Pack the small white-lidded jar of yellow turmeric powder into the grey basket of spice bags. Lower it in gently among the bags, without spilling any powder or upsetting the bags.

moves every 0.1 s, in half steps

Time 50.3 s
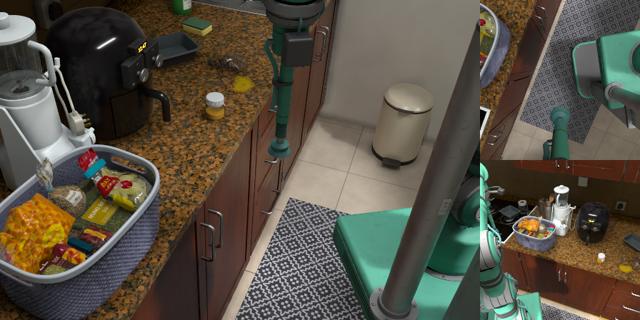C540 R516616397500600500598500518040e604560427

R497502503
R496504510
R493510521
R489516540
R486522562
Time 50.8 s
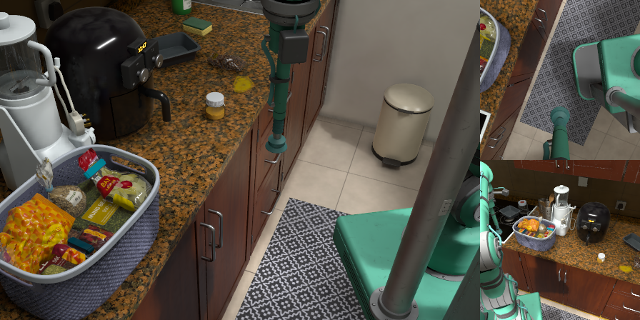C540 R515618403500600500598500518040e604560427

R484528582
R480532595
R478534602
R478534605
R480534603
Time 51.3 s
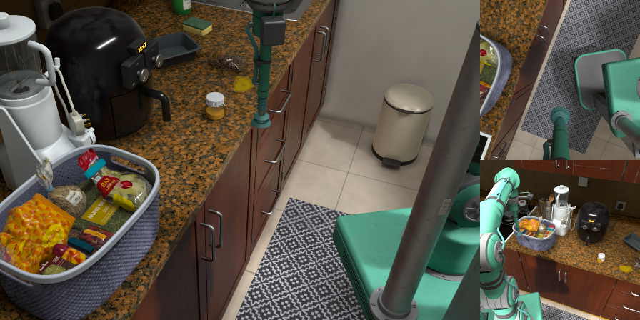C540 R510626429500600499598500518040e604559429

R480536603
R478534602
R478534602
R480534603
R480534603
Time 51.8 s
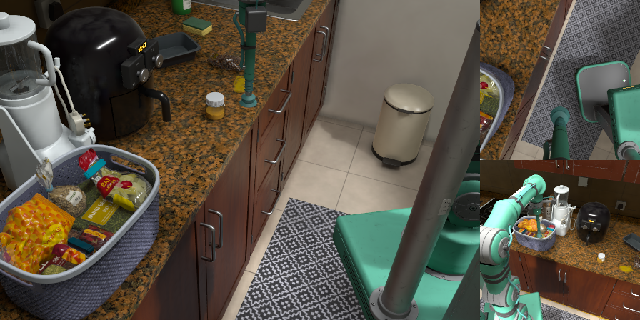C540 R506634457500600499598500518040e597560432

R478534605
R477536603
R478534602
R480534601
R480534603
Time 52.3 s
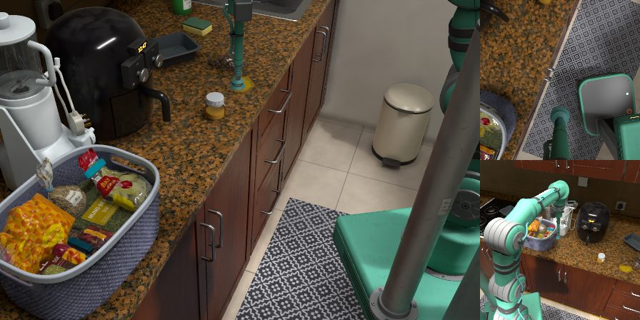C540 R501642482500600499598500518040e585563441

R478536605
R478534605
R480534603
R480538603
R478540602
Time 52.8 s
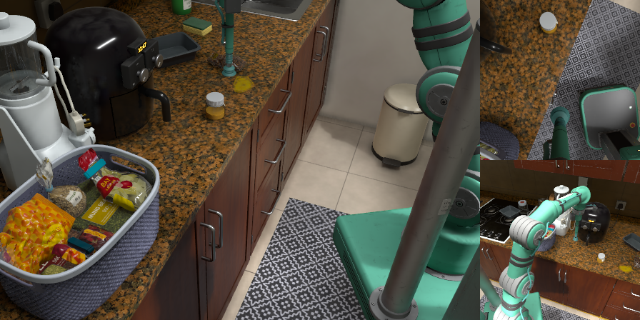C540 R496652513500600499598500518040e572570455

R480542601
R481544599
R480548598
R478552596
R481556594
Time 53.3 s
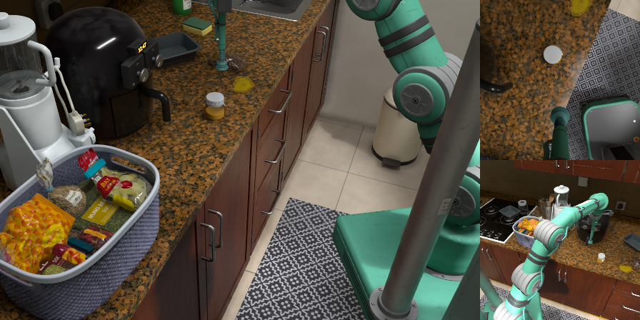C540 R492663537500600499598500518040e561584473

R481560591
R481566588
R481572585
R484572577
R486566565
